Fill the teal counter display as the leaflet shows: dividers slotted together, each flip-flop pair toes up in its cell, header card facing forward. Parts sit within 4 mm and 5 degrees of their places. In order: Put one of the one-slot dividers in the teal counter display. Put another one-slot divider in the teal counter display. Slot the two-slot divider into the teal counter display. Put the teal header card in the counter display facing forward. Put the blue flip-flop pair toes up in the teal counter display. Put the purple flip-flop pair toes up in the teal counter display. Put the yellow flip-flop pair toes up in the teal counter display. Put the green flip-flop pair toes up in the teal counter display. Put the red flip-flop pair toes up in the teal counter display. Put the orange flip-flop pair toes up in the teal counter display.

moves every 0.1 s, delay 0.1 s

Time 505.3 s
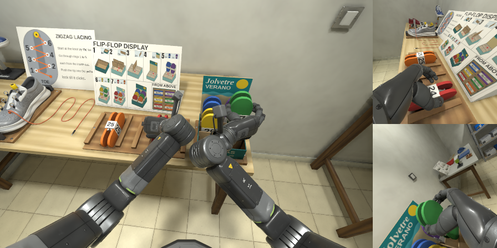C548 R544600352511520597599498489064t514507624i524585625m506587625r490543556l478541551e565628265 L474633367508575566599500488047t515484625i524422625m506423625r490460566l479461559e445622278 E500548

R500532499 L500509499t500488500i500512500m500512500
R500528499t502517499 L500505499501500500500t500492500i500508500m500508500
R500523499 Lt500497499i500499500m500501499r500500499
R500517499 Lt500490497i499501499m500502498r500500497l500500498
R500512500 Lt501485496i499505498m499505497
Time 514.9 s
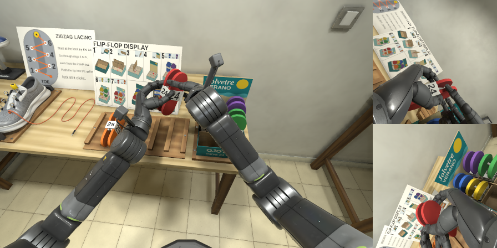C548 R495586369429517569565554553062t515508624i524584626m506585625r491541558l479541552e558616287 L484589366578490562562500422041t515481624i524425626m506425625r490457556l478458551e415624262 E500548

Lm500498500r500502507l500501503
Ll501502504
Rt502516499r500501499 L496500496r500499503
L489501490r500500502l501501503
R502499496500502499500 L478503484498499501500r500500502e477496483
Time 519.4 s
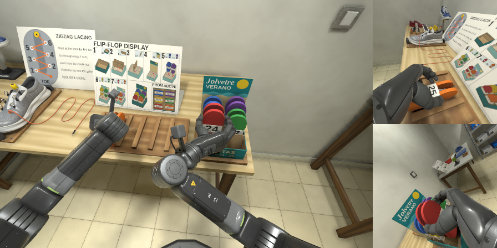C548 R522603342511518598599500489061t516508625i523584626m505585625r490543556l478542551e551630262 L425633371507575566599500489037t515479625i524428626m506427626r490460566l478461560e404614272 E500548

R501532499 Lt500497499i500500499m500500499l501500499
R501529499 Lt500490497i499502498m499502497r500500497l501500497
R501524499 Lt500485496i499506498m499505497
R501517499 Lt500487497m500505498r500500497l501500497
R501511499 Lt500486497i499508499m500508499r500500497l501499497
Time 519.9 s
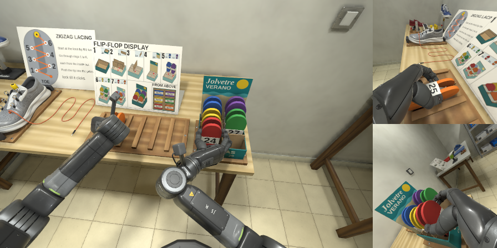C548 R521618342511518598599500489061t516508625i523584626m505585625r490543556l478542551e551632255 L425635371507575565599500489034t515477624i524428625m506428624r490460563l479461557e404614272 E500548

R501507500t500517499m501492499
R501505500 Lr500500497l500500498
Lr500499497l500500498
hold
hold
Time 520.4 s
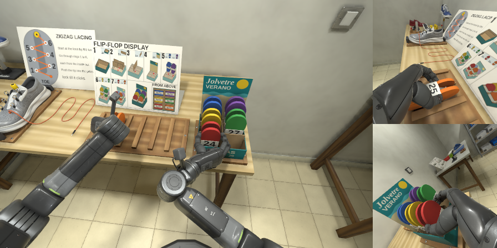C548 R522621342511518598599500489061t515508625i524584626m506585625r490543556l478542551e551632255 L425635371507575565599500489033t515477624i523429625m506429625r490459558l479460553e404614272 E500548

Lr500499498l500499498
hold
L502499501
Lr499499499l500499499
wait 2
Rt500513499i500494499m500494499
Rt500504500i500498500m500498500
Rt500499500i500501500m500501500
R502500499t500499500i500501500m500501500
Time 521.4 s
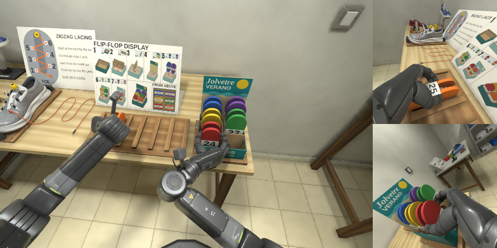C548 R522621342511518598599500489064t515506624i524585626m507586625r490543556l478542551e551632255 L425635371507575565599500489033t515477624i523429625m506429625r490457556l478458551e405614272 E500548

Rt500499500i500502500m500502500
Rt500498500i500503500m500502500
Rm500502500
Rm500502500
hold
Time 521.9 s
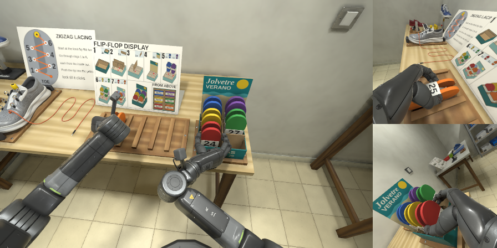C548 R522621342511518598599500489069t515504624i524588626m507589625r490543556l478542551e552632254 L425635371507575565599500489033t515477624i523429625m506429625r490457556l478458551e405614272 E500548

hold
L501489500
L501478500
R501499500 L501463500e495490510
R501499499i500501500r500499502l500499503 L501456499501500499500e494488512
R500497491r500498506 L501451498505504497500e489488505
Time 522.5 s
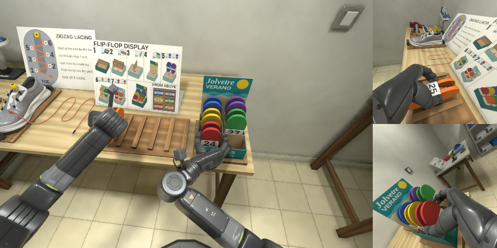C548 R522621342511518598599500489070t515504624i524588626m507589625r490543556l478541552e552632254 L425623371507575566599500489033t514477624i523429625m506429625r490457556l478458551e403611275 E500548

R499495482r500498504l501498506 L503454496509508495500e485492496
R498487474r500497504e497504484 L511464495512510494500e486497489
R497477473t500497500i500503500m500503500r500498504l500500503 L520474495513511493500
R497461481499498502500t500494500i500507500m500507500l500500502e494500498 L529481495514511493500
R497452495499495504500e497496517 L533485496514511493500
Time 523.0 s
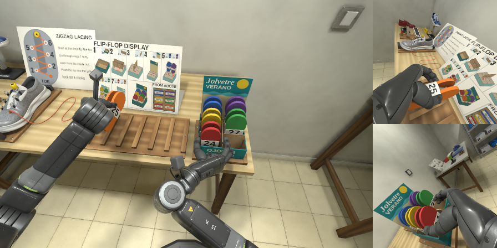C548 R520612332510519598599501490076t515501625i524592626m507592626r490539564l478540558e551634250 L432606370526559576596494472033t514477624i523429625m506429625r490457556l478458551e399610272 E500548

R495456509498490507500r500501502e500493527 L536488497514512492500
R493468518497486509500l500500501e501494524 L536489498513512492500
R492478522496483510500e501495518 L535489498513512493500
R492481522496483511500e500496514 L536489497514511493500
R492482522496483511500e500495515 L536488497514511492500
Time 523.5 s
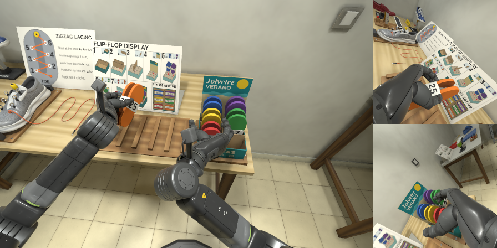C548 R515596339483524596598516513083t515498624i524596626m507596625r490540566l478540559e550631260 L451600368548536580587491452033t514477624i523429625m506429625r490457556l478458551e401614267 E500548

R492483522496484511500e505492521 L536488497513511492500
R492483523496484511500e511490527 L535489498513512493500
R493483524496483511500e509490525 L536489498514512493500
R493483524496483511500e505491520 L536490498514512492500
R492483522496483511500e508489521 L536489498513511492500
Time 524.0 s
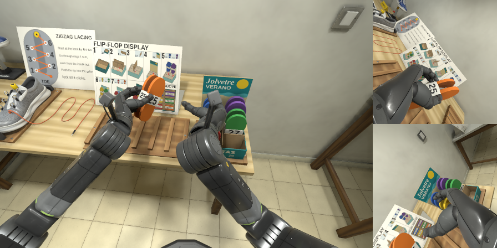C548 R510588351453524585586535538083t515498624i524596626m507596625r490540566l478540559e553626271 L469594367567511574575493434033t514477624i523429625m506429625r490457556l478458551e406619264 E500548

R491483522496484510500e515486526 L535489498513511493500
R493485521496485509500e519484527 L532490498512510494500
R495489517497488508500e517487521 L525493498509508495500
R497492511498492506500e514490514 L517494498506505496500
R498496505499495503500e511493509 L509496498504503498500
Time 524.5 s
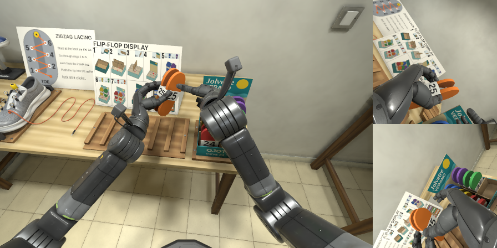C548 R505582360432520570569549553083t515498624i524596626m507596625r490540566l478540559e560620281 L483589366577491563563499423033t514477624i523429625m506429625r490457556l478458551e414624263 E500548

R500497501e510494506 L504497499
Re506497503
hold
hold
hold
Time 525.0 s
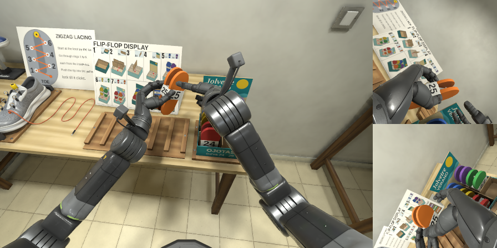C548 R505581360430520569568550554083t515498624i524596626m507596625r490540566l478540559e562618283 L484589366578490562562500422033t514477624i523429625m506429625r490457556l478458551e415624263 E500548

hold
hold
hold
L500498498
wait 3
R494502506500501501500e502496505
R488504512500501503500e503492510
R484505517500501503500e497492510
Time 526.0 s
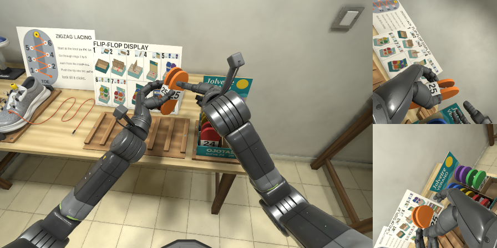C548 R503582362431519569568551554083t515498624i524596626m507596625r490540566l478540559e563617285 L484588366578490562562500422033t514477624i523429625m506429625r490457556l478458551e415624263 E500548

R483505517500501502500t500503500i500498500m500497500e491495508
R485504514t500508500i500492500m500492500
R488502511t500512500i500489500m500488500
R494500505t499511500i500489500m500488500
R498499501t500503500i500499500m500499500
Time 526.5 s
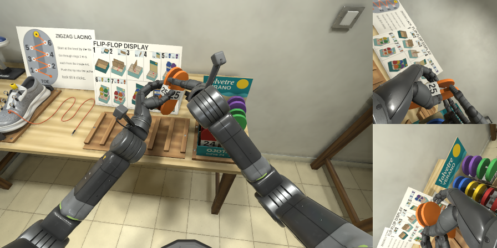C548 R496584369431517570567552553065t516506624i524586626m507587625r490540566l478540559e559615288 L484588366578490562562500422033t514477624i523429625m506429625r490457556l478458551e415624263 E500548

Rt500507500i499500500m500498499r500500499l501500499
Rt501514500i499498500m499495499r500500497l501500497
Rt500515499i499495500m499493499
Rt500516499i500492500m500490499r500500497 Lt503486497m500508497
Rm500489499r500500497l500500498
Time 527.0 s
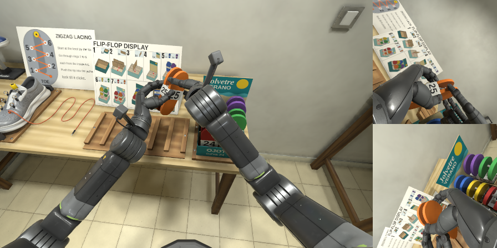C548 R495584370431517570567552553062t516509625i523585626m506587625r490540563l479540557e559615288 L484588366578490562562500422033t514477624i523429625m506429625r490457556l478458551e415624263 E500548

Rl500500498 Lt501493499i500504499m500504499
Rr500500497l500501498 Lt499500500i500499500m500500501
Rr500500497l500501498 Lt499501500m500499501
Lt499501500i500498500m500498500
Rr500501498l500501498 Lt500502500i500498500m500498500
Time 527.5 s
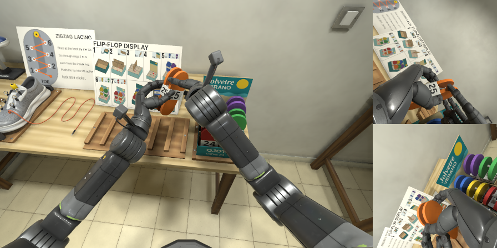C548 R495584370431517570567552553061t516509625i524584626m506586625r490540558l479541553e559615288 L484588366578490562562500422037t514479624i523427625m506427626r490457556l478458551e415624263 E500548

Lt500502500i500497500m500497500
Lt501505500i500496500m500496500r500500503l500501503
Rr499501499l500501498 Lr500501504
Lr501503504l501502506
Lr500501505
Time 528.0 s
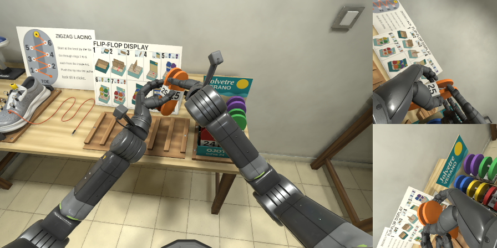C548 R495584370431517570567552553061t515509625i524584626m506586625r490541557l478542551e559615288 L484588366578490562562500422046t515484624i523423625m506423626r490459560l478460554e415624263 E500548

Rr500502499 L496500496r500501505l500500503
L489501490r500500504l500500502
R502499493500501500500 L478503485l500500502
R504498483501503498500 L467504482r500500502
R507497469502506496500 L459506488r500500501e476496471
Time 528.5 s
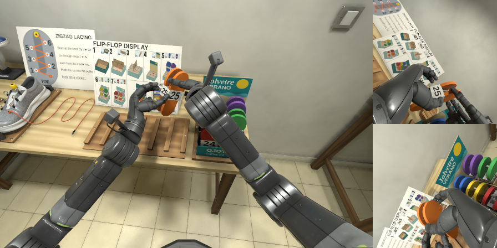C548 R496584367432518571568551552061t515509625i524584626m506586625r490543556l478542550e558616287 L476590361578490562562500422047t515484624i523422625m506422626r490460565l478461559e408623256 E500548

R511497456503509494500e500509488 L456508499e478493478
R513497448503511494500e499510487 L462507508e482492488
R514497445503512493500e497509487 L473505509
R516497446504513493500e493509488 L485503506
R519498447504514492500e486514480 L493502503e502502497
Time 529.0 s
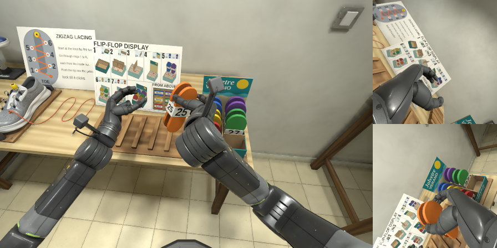C548 R503583343449520583582540541061t515509625i524584626m506586625r490543556l478542550e558621281 L459593363578490562562500422047t515484624i523422625m506422626r490460566l478460559e400620250 E500548

R523500453503515491500e482518471 Le505504498
R528500463503516490500e486517469
R534502476503516489500e496514472
R537504487503516489500e503513473
R540505494503516489500e506513471
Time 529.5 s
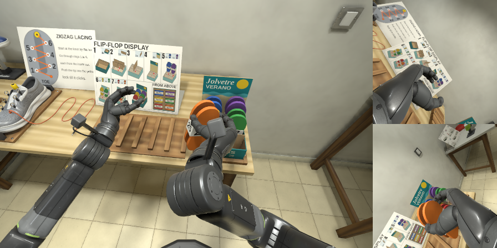C548 R518584328475522594595523520061t515509625i524584626m506586625r490543556l478542550e554628267 L458594364578490562562500422047t515484624i523422625m506422626r490460566l478460559e402621250 E500548

R541506497503517488500e506512469
R541506498503517488500e506511468
R540507500503516488500e505510468
R535509509503513490500t502516499i499493500m501490499e508507477
R527514525502510493500
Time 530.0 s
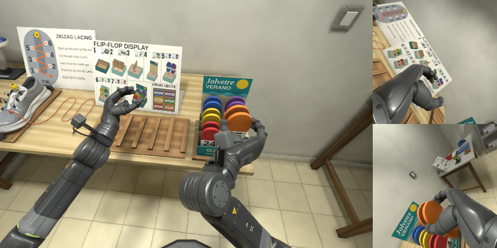C548 R538588328505520598600503494061t515509625i524584626m506586625r490543556l478542550e557633253 L458593364578490562562500422047t515484624i523422625m506422626r490460566l478460559e401621250 E500548

R517514533501506497500
R510511530
R504506519
R502502509
hold
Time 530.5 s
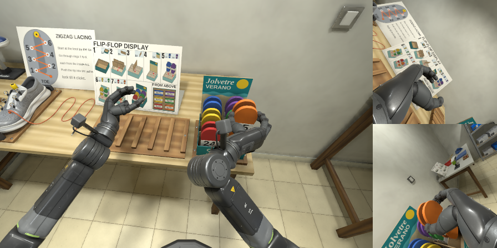C548 R543593339511519598599500489061t516509625i524584626m507586625r490543556l478542550e559632255 L458594364578490562562500422047t515484624i523422625m506422626r490460566l478460559e401621249 E500548

R501500500
hold
hold
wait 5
R500507500501500498500 L501499501
R500516500501501496500
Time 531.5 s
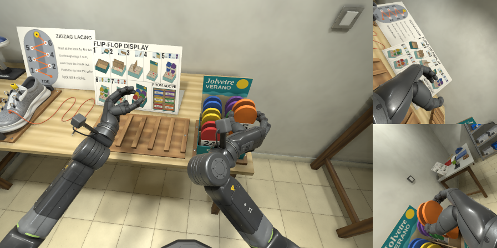C548 R543593340511519598599500489061t516509625i524584626m507586625r490543556l478542550e560632255 L458593364578490562562500422047t515484624i523422625m506422626r490460566l478460559e401621250 E500548

R500526500e512502489
R501531500500500499500
R501534500
R501533500
R501529500
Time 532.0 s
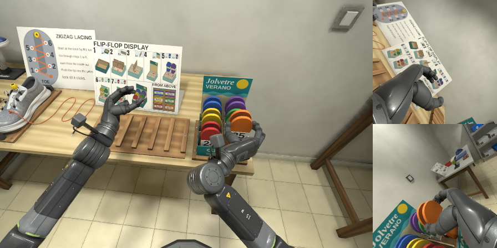C548 R543607340512518598599497488061t516509625i524584626m507586625r490543556l478542550e564634248 L458593364578490562562500422047t515484624i523422625m506422626r490460566l478460559e401621250 E500548

R501524499
R501517500e505500496 L501500500
R500512500
R501507500
R500505500 L501499500
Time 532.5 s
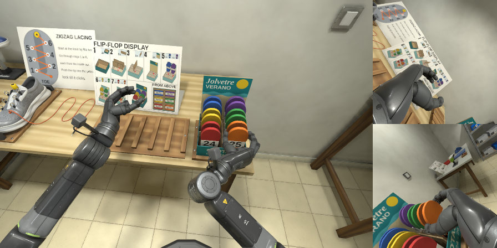C548 R543617340512517598599497488061t516509625i524584626m507586625r490543556l478542550e566634246 L458594364578490562562500422047t515484624i523422625m506422626r490460566l478460559e401621250 E500548

R501502500
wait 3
Rt500512499i499495499m500493499
Rt500504500i500498500m500497500
R501500500t500499500i500501500m500501500
Rt500499500
Rt500499500i500502500m500502500
Rt500498500i500503500m500502500
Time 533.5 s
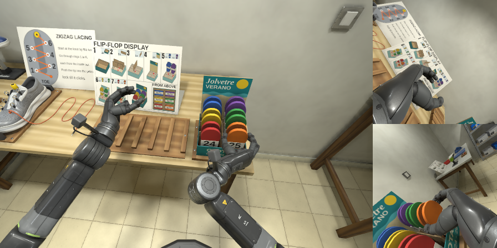C548 R543618340512518598599497488067t516506625i524587626m507589625r490543556l478542550e566634246 L459594364578490562562500422047t515484624i523422625m506422626r490460566l478460559e402621250 E500548

Rt500498500m500503500
Rt500498500m500501500r500499501l500499501
Rt499498500i500501500r500498504l500498503
Ri500501500l501497504
Rr500499507l500499504
Rm499500500r500499505l500499503
Rr500499504l500500502
